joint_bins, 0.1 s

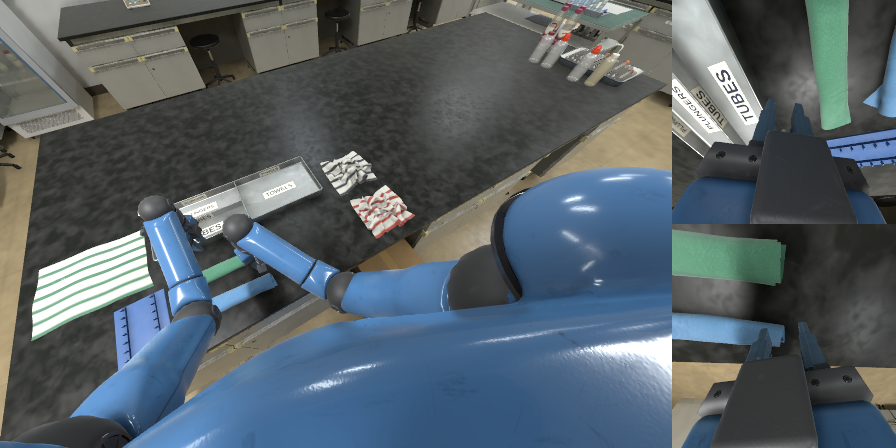R joints -41 24 84 0 -108 18, 453 106 865, 0 0 -100, 39 -92 0, 41. L joints 9 26 82 0 -106 -119, 592 299 877, 5 2 -100, -94 34 -4, 25. Torso joints 680. Base. Head -21 59. Camera 94 -25 1590, 48 -19 -86, -36 -93 0

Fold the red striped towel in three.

132 128 128 128 128 119 104 122 132 122 128 129 122 68 128 128 128 128 128 128
